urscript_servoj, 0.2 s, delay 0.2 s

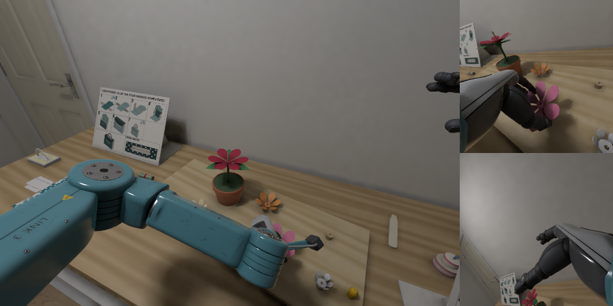R joints 39 43 7 126 75 -49 76, 502 -211 457, 26 97 -3, 94 -24 23, 96, tips 15 -12 123, 21 106 124, 4 106 125. L joints 87 14 -104 108 29 -86 143, 499 -24 72, 22 -39 -89, -87 -50 0, 41, tips 15 -9 124, 15 -86 125, 6 -44 67. Torso joints 275. Base. Camera 168 20 550, 82 19 -54, 22 -97 0
servoj([0.6760, 0.7456, 0.1178, 2.1933, 1.3012, -0.8622, 1.3246]) # right
rq_move(0) # right
set_thumb([0.015, -0.012, 0.123]) # right
set_index([0.021, 0.106, 0.124]) # right
set_middle([0.004, 0.106, 0.125]) # right
servoj([1.5210, 0.2362, -1.8185, 1.8870, 0.5124, -1.4984, 2.5007]) # left
rq_move(146) # left
set_thumb([0.015, -0.009, 0.124]) # left
set_index([0.015, -0.086, 0.125]) # left
set_middle([0.006, -0.044, 0.067]) # left
set_torso([0.275])
set_base([0.000, 0.000, 0.0000])

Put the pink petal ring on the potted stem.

servoj([1.5294, 0.2382, -1.8068, 1.8951, 0.5255, -1.5082, 2.4934]) # left
rq_move(152) # left
set_thumb([0.015, -0.010, 0.124]) # left
set_index([0.015, -0.084, 0.125]) # left
set_middle([0.006, -0.044, 0.070]) # left
